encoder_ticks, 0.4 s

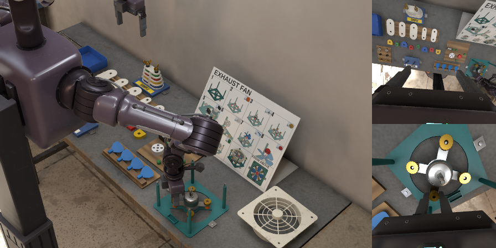R joints 70 64 -123 111 -43 -24 -17, 302 -287 40, 0 1 -100, -55 -83 -1, 24. L joints 136 20 -124 90 -75 42 153, 511 115 467, 0 0 -100, 0 -100 0, 110. Torso joints 923. Base. Camera -576 -1173 1452, 55 52 -65, 68 -73 -1
2850,2775,653,3310,1554,1773,1851,24,3594,2272,641,3076,1194,2529,3792,110,923,0,0,2048

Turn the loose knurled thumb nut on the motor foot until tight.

2782,2793,738,3308,1531,1760,2280,39,3594,2272,641,3076,1194,2529,3792,110,923,0,0,2048
